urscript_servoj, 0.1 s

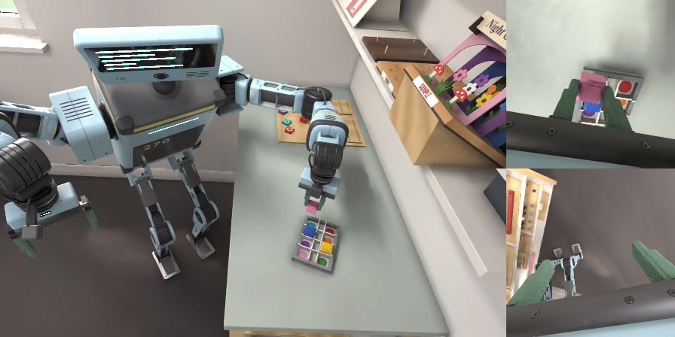R joints 12 130 34 98 128 -90 28, 466 -372 270, 0 0 -100, 0 -100 0, 110. L joints 125 43 -85 87 -89 96 -15, 583 272 90, 0 1 -100, 85 52 0, 33. Torso joints 321. Base. Camera 982 -276 856, -57 43 -70, 56 83 5
servoj([0.2030, 2.2757, 0.5904, 1.7175, 2.2283, -1.5781, 0.4870]) # right
rq_move(0) # right
servoj([2.1775, 0.7576, -1.4911, 1.5117, -1.5535, 1.6815, -0.2686]) # left
rq_move(179) # left
set_torso([0.321])
set_base([0.000, 0.000, 0.0000])

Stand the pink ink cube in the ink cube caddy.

servoj([2.1709, 0.6009, -1.4901, 1.3314, -1.5708, 1.6676, -0.2669]) # left
rq_move(255) # left
set_base([0.000, 0.000, 0.0003])
